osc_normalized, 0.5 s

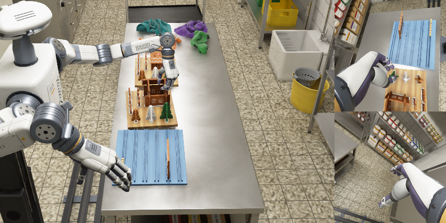R 365 -507 1430, 0 0 -100, 100 0 0, 96, tips 15 -12 123, 21 106 124, 4 106 125, -13 107 122, -28 104 102. L 512 458 1101, -39 16 -91, -56 75 36, 21, tips 15 -29 124, 24 -64 125, 6 -66 125, -10 -40 66, -21 -39 59. Base. Camera 511 -1254 2189, 1 81 -59, 100 -1 1

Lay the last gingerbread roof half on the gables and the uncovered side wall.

[0.000, 0.000, 0.000, 0.000, 0.000, 0.000, -1.00, 0.000, 0.000, 0.000, 0.000, 0.000, 0.000, 0.000, 0.000, 0.000, 0.000, 0.000, 0.000, 0.000, 0.000, 0.000, 0.071, -0.388, -0.146, -0.369, 0.004, 0.438, 0.54, 0.002, -0.007, -0.004, -0.003, 0.000, -0.003, 0.000, 0.009, -0.001, 0.001, -0.002, 0.008, 0.000, 0.000, 0.000, 0.000, 0.000, 0.000]
